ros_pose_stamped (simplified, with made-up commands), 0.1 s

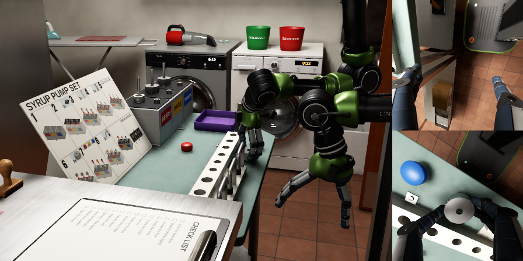R 315 -130 828, 0 0 -100, -55 84 0, 42, tips 0 -28 144, 12 31 146, -12 31 146. L 129 219 846, 25 0 -97, -97 3 -25, 126, tips 0 75 145, 12 -74 147, -12 -74 147. Base. Camera 181 1076 1340, 23 -91 -34, -97 -24 -1
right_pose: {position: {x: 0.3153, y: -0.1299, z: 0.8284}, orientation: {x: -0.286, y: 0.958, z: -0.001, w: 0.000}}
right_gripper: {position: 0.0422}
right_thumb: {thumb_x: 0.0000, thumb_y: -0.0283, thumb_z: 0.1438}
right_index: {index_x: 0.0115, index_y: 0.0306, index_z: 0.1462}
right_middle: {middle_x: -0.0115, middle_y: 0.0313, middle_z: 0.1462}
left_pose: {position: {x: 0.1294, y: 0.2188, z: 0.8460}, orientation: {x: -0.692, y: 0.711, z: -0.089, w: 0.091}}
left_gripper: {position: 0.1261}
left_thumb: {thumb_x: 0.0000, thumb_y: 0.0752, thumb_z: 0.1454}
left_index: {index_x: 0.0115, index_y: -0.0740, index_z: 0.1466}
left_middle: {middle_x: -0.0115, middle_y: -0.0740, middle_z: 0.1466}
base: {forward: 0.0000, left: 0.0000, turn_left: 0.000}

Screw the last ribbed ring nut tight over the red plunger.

right_pose: {position: {x: 0.3250, y: -0.1397, z: 0.8623}, orientation: {x: -0.340, y: 0.940, z: -0.001, w: 0.000}}
right_gripper: {position: 0.0272}
right_thumb: {thumb_x: 0.0000, thumb_y: -0.0043, thumb_z: 0.1358}
right_index: {index_x: 0.0115, index_y: 0.0076, index_z: 0.1401}
right_middle: {middle_x: -0.0115, middle_y: 0.0093, middle_z: 0.1401}
left_pose: {position: {x: 0.1291, y: 0.2188, z: 0.8461}, orientation: {x: -0.692, y: 0.711, z: -0.089, w: 0.091}}
left_index: {index_x: 0.0115, index_y: -0.0741, index_z: 0.1465}
left_middle: {middle_x: -0.0115, middle_y: -0.0741, middle_z: 0.1465}
base: {forward: 0.0000, left: 0.0001, turn_left: 0.000}
